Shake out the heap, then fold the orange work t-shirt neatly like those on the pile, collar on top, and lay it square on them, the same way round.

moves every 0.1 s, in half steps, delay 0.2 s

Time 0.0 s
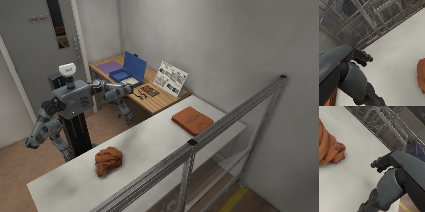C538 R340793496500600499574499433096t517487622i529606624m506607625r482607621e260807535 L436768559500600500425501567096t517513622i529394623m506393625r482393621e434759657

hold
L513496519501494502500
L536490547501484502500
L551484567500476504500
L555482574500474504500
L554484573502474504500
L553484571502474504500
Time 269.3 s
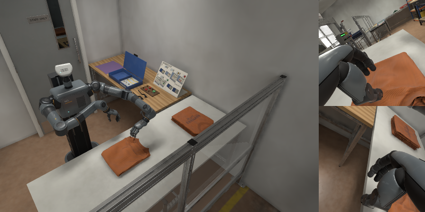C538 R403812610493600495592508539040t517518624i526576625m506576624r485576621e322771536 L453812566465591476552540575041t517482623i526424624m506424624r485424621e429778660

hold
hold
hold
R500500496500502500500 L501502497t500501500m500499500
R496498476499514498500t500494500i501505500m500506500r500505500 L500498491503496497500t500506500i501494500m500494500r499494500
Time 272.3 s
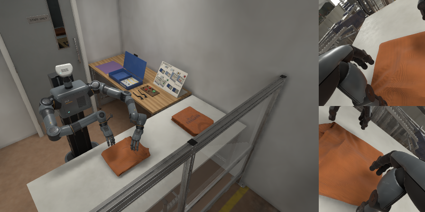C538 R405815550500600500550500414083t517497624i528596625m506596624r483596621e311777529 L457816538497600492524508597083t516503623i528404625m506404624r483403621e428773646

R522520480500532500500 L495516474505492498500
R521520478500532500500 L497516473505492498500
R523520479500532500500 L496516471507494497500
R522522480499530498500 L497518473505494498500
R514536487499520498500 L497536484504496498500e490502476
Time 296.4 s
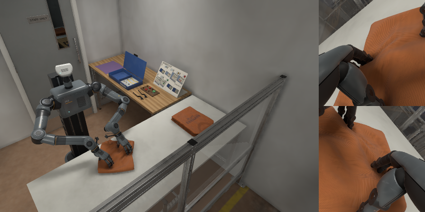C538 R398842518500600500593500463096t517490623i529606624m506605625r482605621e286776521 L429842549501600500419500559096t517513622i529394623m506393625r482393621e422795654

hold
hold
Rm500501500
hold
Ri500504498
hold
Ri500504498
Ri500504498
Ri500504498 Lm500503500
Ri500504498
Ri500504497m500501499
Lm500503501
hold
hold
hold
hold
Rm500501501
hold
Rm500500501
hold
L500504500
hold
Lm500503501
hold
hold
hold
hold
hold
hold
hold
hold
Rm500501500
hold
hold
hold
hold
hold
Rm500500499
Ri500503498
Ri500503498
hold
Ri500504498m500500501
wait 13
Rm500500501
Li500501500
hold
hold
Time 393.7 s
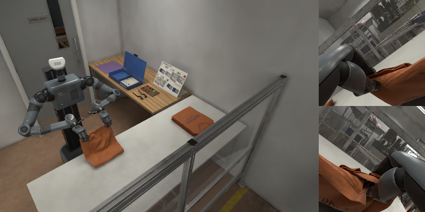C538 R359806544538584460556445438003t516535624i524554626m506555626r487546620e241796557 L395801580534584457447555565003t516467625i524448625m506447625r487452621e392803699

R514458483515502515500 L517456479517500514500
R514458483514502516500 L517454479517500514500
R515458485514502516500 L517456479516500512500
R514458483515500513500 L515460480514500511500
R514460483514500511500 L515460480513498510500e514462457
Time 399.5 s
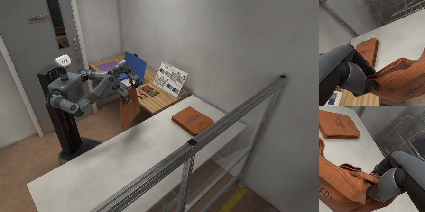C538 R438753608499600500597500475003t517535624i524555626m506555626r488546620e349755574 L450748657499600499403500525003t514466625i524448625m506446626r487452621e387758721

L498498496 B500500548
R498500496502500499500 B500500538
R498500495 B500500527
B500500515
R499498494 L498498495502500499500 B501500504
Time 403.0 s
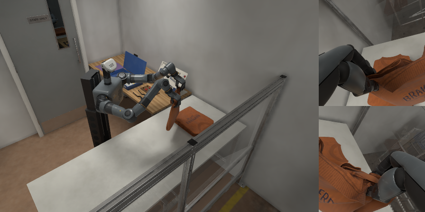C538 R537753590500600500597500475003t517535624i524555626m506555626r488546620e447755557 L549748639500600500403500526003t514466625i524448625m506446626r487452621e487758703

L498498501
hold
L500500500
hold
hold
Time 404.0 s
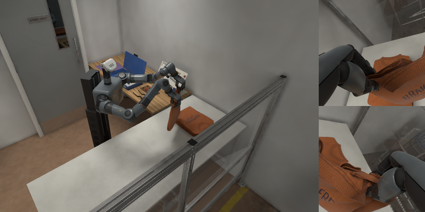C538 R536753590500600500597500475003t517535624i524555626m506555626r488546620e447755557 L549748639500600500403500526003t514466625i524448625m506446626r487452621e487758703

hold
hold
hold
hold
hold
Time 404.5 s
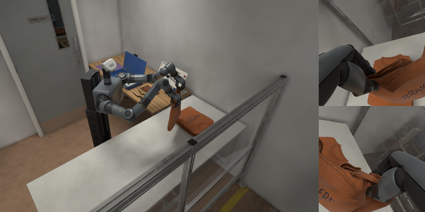C538 R536753590500600500597500475003t517535624i524555626m506555626r488546620e447755557 L549748639500600500403500526003t514466625i524448625m506446626r487452621e487758703

hold
B501500499
B510500492
B524500480
R507504495 L507504495 B537499469
B542499464
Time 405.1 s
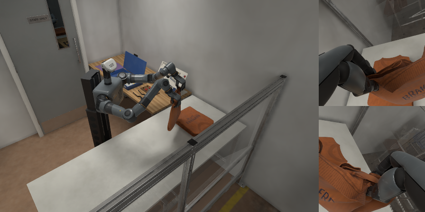C538 R538751587501600500596499473003t517535624i524555626m506555626r488546620e450755554 L551746635501600499404501528003t514466625i524448625m506446626r487452621e492758700

L509506490 B538499468
B526499479
L486490508 B511500491
R479486516 L479488518
hold
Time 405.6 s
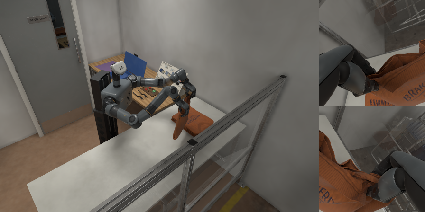C538 R550754563499600501593501463003t516535624i524555626m506555626r488546620e454755543 L569749610499600501407499537003t514466625i524448625m506446626r487452621e511758684

L475488513
hold
hold
hold
hold
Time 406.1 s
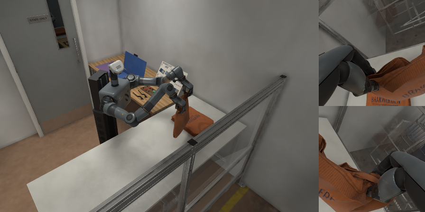C538 R545751567501600500593499464003t516535624i524555626m506555626r488546620e455755543 L563746615501600500407501537003t514466625i524448625m506446626r487452621e511758685

hold
hold
R490494502 L490494502
hold
hold
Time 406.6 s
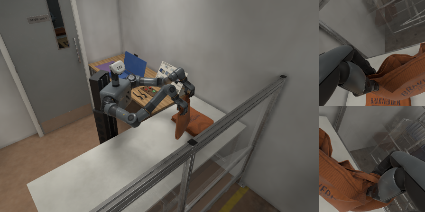C538 R547752566500600500593500464003t516535624i524555626m506555626r488546620e455755543 L565747614500600500407500537003t514466625i524448625m506446626r487452621e511758684

hold
hold
R493496503 L491496504 B502500500
R491498504 L491498504 B503500501
R492502501 L495500502 B505500501
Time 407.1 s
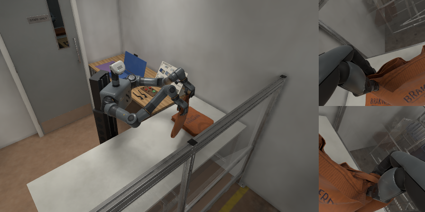C538 R547753566500600500593500464003t516535624i524555626m506555626r488546620e455756543 L565748614500600500407500537003t514466625i524448625m506446626r487452621e511758684

R492502501 L492502501 B506500501
R486498504 L486500504 B508500500
R481498506 L483498505 B509500500
R479498507 L479498507 B510500500
R479500507 L479500507 B511500501
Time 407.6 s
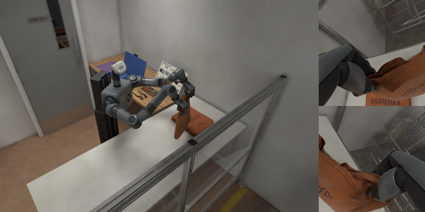C538 R547753566500600500593500464003t516535624i524555626m506555626r488546620e457757541 L566748614500600500407500536003t514466625i524448625m506446626r487452621e513759685

R476500506 L477500508 B512500501
R475500509 L475498509 B513500501
R474498509 L474498509 B514500501
R471498508501502502500 L471498508501502502500 B515500501
R469500509 L471500508 B516500501
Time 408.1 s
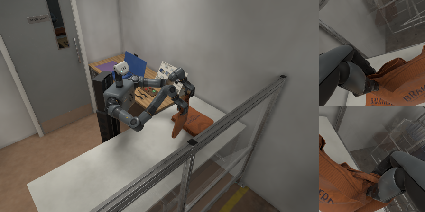C538 R547753566500600500593500464003t516535624i524555626m506555626r488546620e461758537 L566748614500600500407500536003t514466625i524448625m506446626r487452621e519761685

R469500509 L471500508 B516500500
R469498509 L471500508 B517500500
R467498510 L469498509 B517500501
R468500512 L468498512e500500515 B517500501
R470500511 L469500514e500492526 B516500501
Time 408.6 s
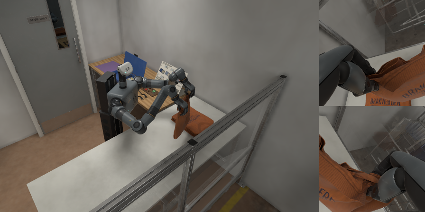C538 R548753566500600501593500463003t516535624i524555626m506555626r488546620e468761530 L566748613500600500407500537003t514466625i524448625m506446626r487452621e528765684

R468498512 L468500512e499490529 B517500501
R467498510 L469498509e499490527 B517500501
R469498509 L471498508e499486527 B516500501
R471500508 L471500508e499488522 B515500501
R471498508 L471498508e498490521 B515500501
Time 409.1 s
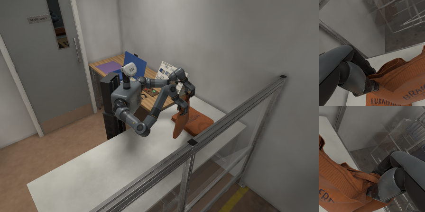C538 R548753566500600501593500464003t516535624i524555626m506555626r488546620e474763525 L566748613500600500407500536003t514466625i524448625m506446626r487452621e536762688

R473498508 L474498509e498490516 B514500501
R475500507e489492490 L477498508e496490521 B513500501
R476500506e486488489 L477498508e500492515 B512500501
R478498505498502501500e489488490 L478498505e499490512 B511500500
R480498504e493492494 L482498504500502500500 B509500500
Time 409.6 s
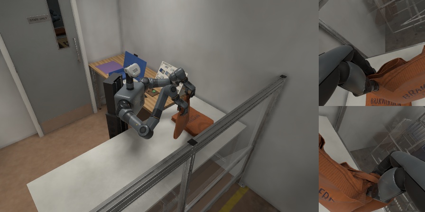C538 R548753566500600501593500464003t516535624i524555626m506555626r488546620e478763522 L567748613500600500407500536003t514466625i524448625m506446626r487452621e541760691

R485498505e493494494 L483498505 B508500500
R485498506e493494494 L485498505 B507500501
R489500505e493496494 L488500503 B506500500
R492500501e497496497 L495500502 B504500500
Re497498497 L496500502e501494506 B503500500
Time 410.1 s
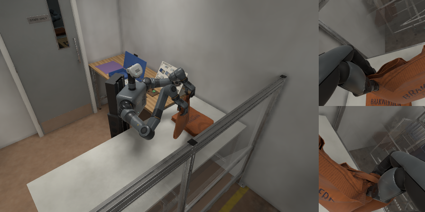C538 R548753566500600500593500464003t516535624i524555626m506555626r488546620e481761518 L567748613500600500407500537003t514466625i524448625m506446626r487452621e546759692

R496498502 L496498502
hold
R498498501
hold
hold
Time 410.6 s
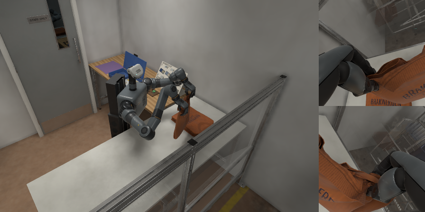C538 R548753566500600500593500464003t516535624i524555626m506555626r488546620e481761517 L567748613500600500407500537003t514466625i524448625m506446626r487452621e547758692

hold
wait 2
R500502530501504502500e511480506 L508500527500504500500e492490541
R502504560501508502500e522462516 L514504553501508502500e476478580
R505504576501510502500e528454525 L518504571501510502500e466472596
R504502579501512502500e531454530 L519504573501512502500e459470590
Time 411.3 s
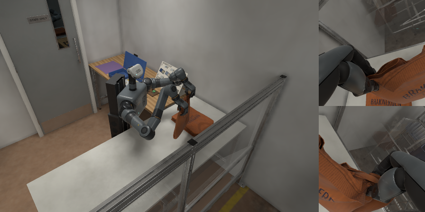C538 R548754569499600501592501462003t516535624i524555626m506555626r488546620e483757519 L568748616500600500408500539003t514466625i524448625m506446626r487452621e544756700

R504502573501512502500e532456534 L517502564501512502500e452466584
R503504566501510502500e529456537 L518504560502510504500e455478572
R503506566501510502500e525448537 L518502560501510502500e458494558
R503504571501510502500e520442539 L519504564501510502500e463502551
R504504573501510502500e517438545 L518504566501510502500e462500547
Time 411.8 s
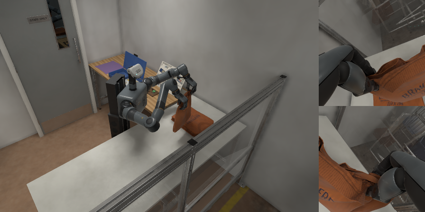C538 R550755589498600501588503453003t516535624i524555626m506555626r488546620e491744528 L573749634498600501412497548003t514466625i524448625m506446626r487452621e533750721

R504504573503510501500e515436548 L518504566501510502500
R505504570503512501500e512438552 L517504563501512502500
R505502570503512501500e511438559 L518502560501512502500
R503504571501510502500e508440562 L518502562501510502500
R502504569501510502500e504444564 L517504563502510504500
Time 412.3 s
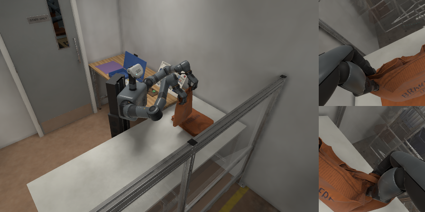C538 R551756609496600502583504444003t516535624i524555626m506555626r488546620e495727542 L578751651497600502418496556002t515466625i524448625m506446626r487452621e522750733

R499504557503508501500e498454555 L512506552503508503500
R498506545503508501500e495462544 L506506539503508501500
R496506537503508501500e494466542 L503506531503508501500
R495506537503506503500e494470542 L503506531503508503500
R494506540503506503500e500484539 L504506533503506503500
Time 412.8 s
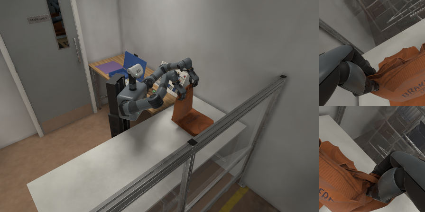C538 R551758624495600504578506437003t516535624i524555626m506555626r488546620e495715556 L581752665495600504422494563002t515466625i524448625m506446626r487452621e514748738

R496506541503508501500e504492540 L505506535502506504500
R496508541501508502500e501488541 L505506535501506502500
R495506539502506504500e495482544 L504506533503508501500
R494506540503506503500e498488540 L502506534503508503500
R494506540503508501500 L501506532503508503500
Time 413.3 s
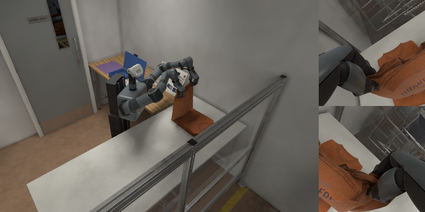C538 R550760635493600506573509432003t516535624i524554626m506555626r488546620e495711568 L582754674494600506427491567002t515466625i524448625m506446626r487452621e511749740

R495506539503508501500 L503508531503506503500
R495506539503506501500 L506508533501506502500
R495508539503506503500 L504506533501508502500
R495508539502506504500 L502506534503508503500
R495506539501508502500e509518540 L503506531503508503500
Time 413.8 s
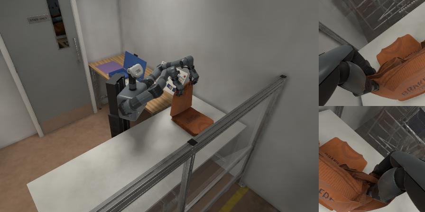C538 R549762646492599509569512428003t516535624i524554626m506555626r488546620e496711578 L583756683492599508431489572002t515466625i524448625m506446626r487452621e510753741

R495504537503506501500e513524534 L504506529503506503500
R497504523503504501500e509518520 L502504519
R499502507e503508507
Re502502499 L499498498500502500500
hold
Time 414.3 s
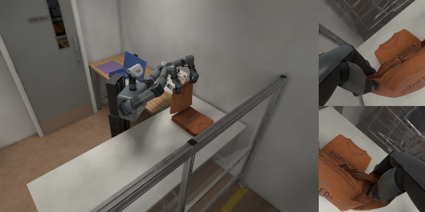C538 R548763655491599510565514425003t516535624i524554626m506555626r488546620e498715585 L584758690491599511435486575002t515466625i524448625m506446626r487452621e509754742

hold
hold
hold
hold
hold
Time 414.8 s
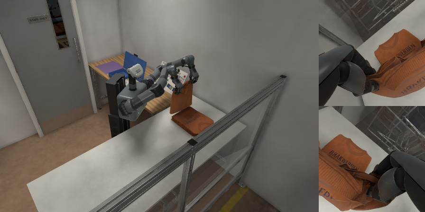C538 R548763655491599511565514425003t516535624i524554626m506555626r488546620e498715585 L584758690491599511436486575002t515466625i524448625m506446626r487452621e510754742

hold
hold
hold
hold
hold
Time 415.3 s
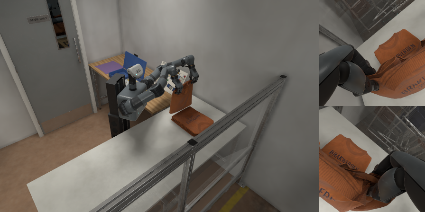C538 R548763655491599511565514425003t516535624i524554626m506555626r488546620e498715585 L584757690491599511436486575002t515466625i524448625m506446626r487452621e510754742

hold
hold
hold
L498500501
hold
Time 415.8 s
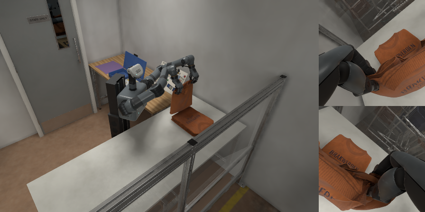C538 R548763655491599511565514425003t516535624i524554626m506555626r488546620e498715585 L584757690491599511436486575002t515466625i524448625m506446626r487452621e510754742

hold
hold
hold
hold
hold
hold
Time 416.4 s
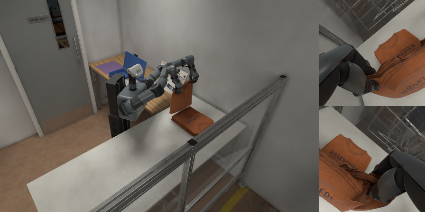C538 R548763655491599511565514425003t516535624i524554626m506555626r488546620e498715585 L584758690491599511436486575002t515466625i524448625m506446626r487452621e509755742

hold
R502502495 L501500497
R506504489e496492495 L502504495
R507506486e491486495 L501506493
R507506486e491486495 L501506493
R506506489e494488496 L499506494
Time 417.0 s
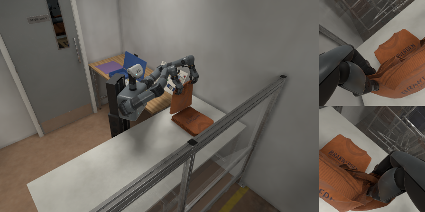C538 R549764653491599511565514425003t516535624i524554626m506555626r488546620e497714584 L584758689491599511436486575002t515466625i524448625m506446626r487452621e510755742

R508506488e494490496 L500506496
R507506486e494490496 L502506495
R507506486e494490496 L501504493
R508506488 L501504493499498498500
R506506489 L500506496
